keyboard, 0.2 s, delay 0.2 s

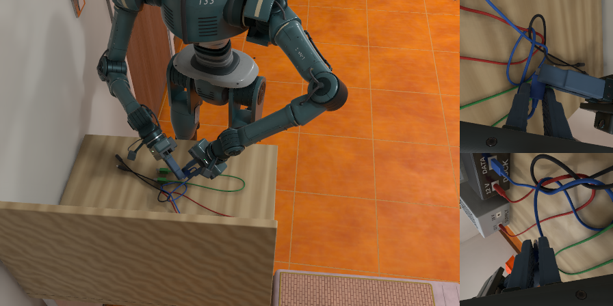R -183 1248 950, 55 62 -56, -31 78 55, 8. L -156 1246 961, -66 75 9, -61 -60 51, 17. Base. Camera 2162, -2 77 64, 100 2 0

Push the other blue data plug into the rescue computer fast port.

R> f1 z17 L> x17
